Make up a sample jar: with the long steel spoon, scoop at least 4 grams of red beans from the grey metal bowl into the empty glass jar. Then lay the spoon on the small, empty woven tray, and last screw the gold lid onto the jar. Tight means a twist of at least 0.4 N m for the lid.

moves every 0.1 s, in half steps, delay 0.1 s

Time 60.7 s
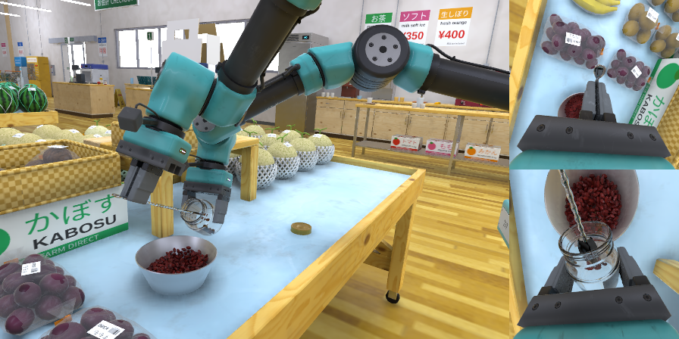C515 R473577428489591460406505535069 L453545375465587464411481541003

L504474520494518532500
L506474520495518531500
L508476521495520531500
L508478517495518526500
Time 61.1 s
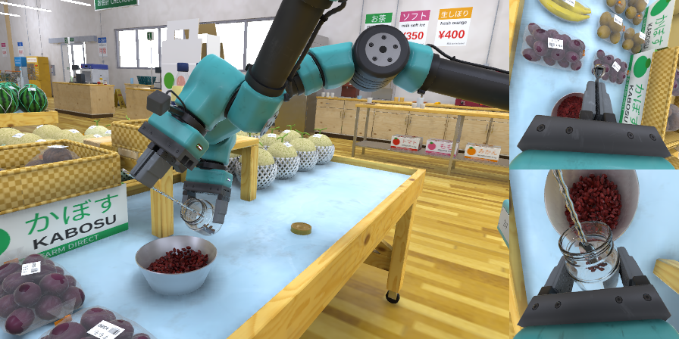C515 R473577428489591460406504535069 L454539380441573465423464553003

L505478509495514520500
L496476489498504510500
L488474473498496499500
L483476457499490488500
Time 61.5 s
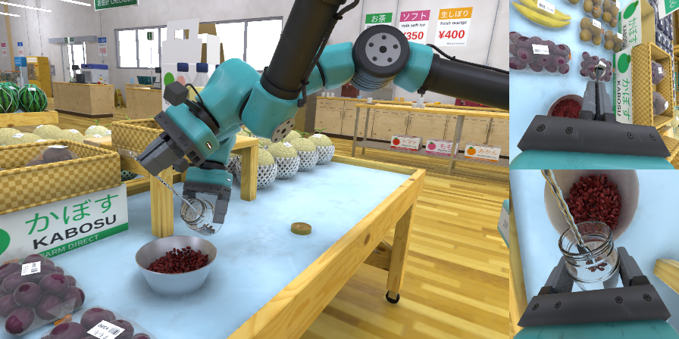C515 R473577428489591460406504535069 L455533381428562469435455561003

L478478448498486481500
L475490444496482476500
L476508447492480474500
L477530459488478474500
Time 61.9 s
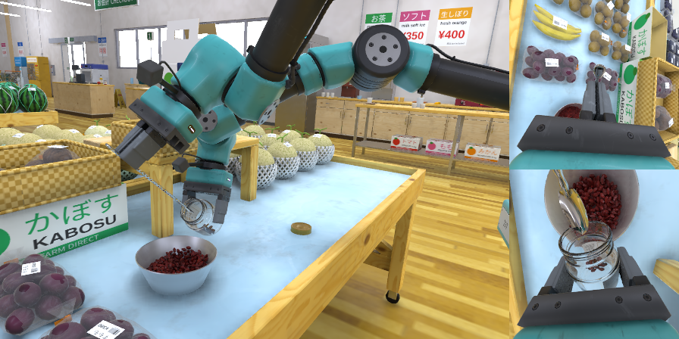C515 R473577428489591460406504535069 L451529370440570461424465555003

L480548471483478475500
L481562480480480476500
L483564485482482476500
L486564491485486480500
